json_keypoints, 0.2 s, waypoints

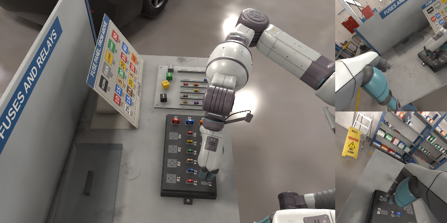R 615 5 91, 3 9 -100, 25 96 9, 0, tips 21 46 153, 25 66 155, 9 56 79. L 501 248 288, 0 0 -100, -100 0 0, 119, tips 22 14 152, 30 -130 154, 6 -130 154. Camera 740 411 905, 1 -63 -77, -100 -4 1
{"right": {"points": [612.2, -5.3, 210.0, 612.8, -4.1, 89.6, 617.9, 15.1, 91.5], "thumb": [21.5, 46.3, 153.4], "index": [24.7, 66.4, 155.4], "middle": [8.9, 56.3, 78.6]}, "left": {"points": [501.3, 247.9, 407.8, 431.8, 247.9, 287.8, 570.8, 247.9, 287.8], "thumb": [21.5, 13.6, 151.9], "index": [29.9, -129.6, 153.6], "middle": [5.8, -130.1, 154.5]}}

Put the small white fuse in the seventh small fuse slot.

{"right": {"points": [611.4, -2.7, 193.9, 612.4, -1.2, 73.5, 617.5, 18.6, 75.6], "thumb": [22.4, 56.7, 150.4], "index": [26.9, 56.4, 152.4], "middle": [9.0, 56.4, 78.6]}, "left": {"points": [501.2, 247.6, 407.9, 431.8, 247.5, 287.9, 570.8, 247.6, 287.9]}}
